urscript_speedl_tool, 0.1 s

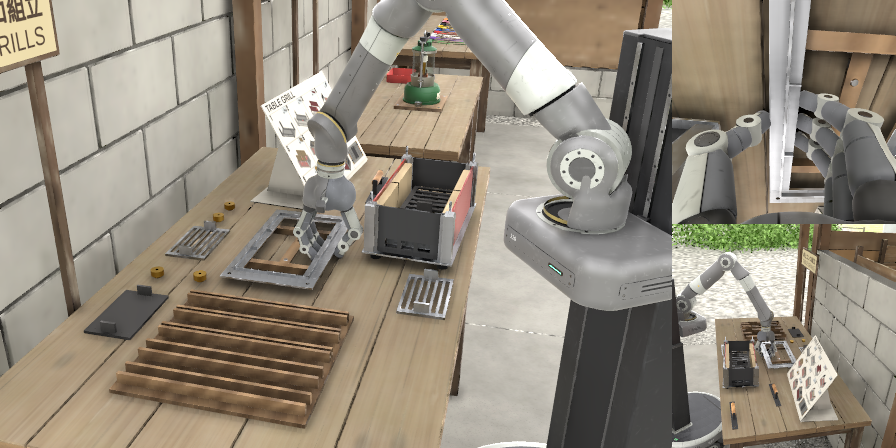R -14 701 1417, -3 100 1, -97 -3 25, 27, tips 0 -27 175, 30 23 177, 0 23 178, -30 23 178. Base. Camera 724, 0 41 91, 100 -1 0

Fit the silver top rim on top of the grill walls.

speedl(in_tool([-0.002, 0.010, -0.090, 0.00, 0.00, 0.00]), a=5)
rq_move(234)
set_thumb([0.000, 0.000, 0.000])
set_index([0.000, 0.000, 0.000])
set_middle([0.000, 0.000, 0.000])
set_ring([0.000, 0.000, 0.000])
set_base([0.000, 0.000, 0.00])
